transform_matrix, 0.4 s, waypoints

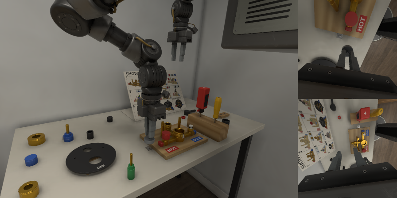R 512 25 359, 0 0 -100, -96 -27 0, 37. L 324 247 100, 0 -1 -100, -98 -18 0, 13. Base. Camera -144 478 386, 87 -41 -29, -42 -91 4
right matrix: 0.266 -0.964 0.001 0.512 -0.964 -0.266 -0.002 0.025 0.003 -0.001 -1.000 0.359; gripper: 0.037
left matrix: 0.175 -0.985 0.003 0.324 -0.985 -0.175 -0.006 0.247 0.006 -0.002 -1.000 0.100; gripper: 0.013
base: 0.000 0.000 0.000

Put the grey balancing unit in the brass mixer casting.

right matrix: 0.265 -0.964 0.002 0.513 -0.964 -0.265 -0.001 0.024 0.002 -0.002 -1.000 0.359
left matrix: 0.176 -0.984 0.000 0.359 -0.984 -0.176 -0.002 0.102 0.002 0.001 -1.000 0.132; gripper: 0.010
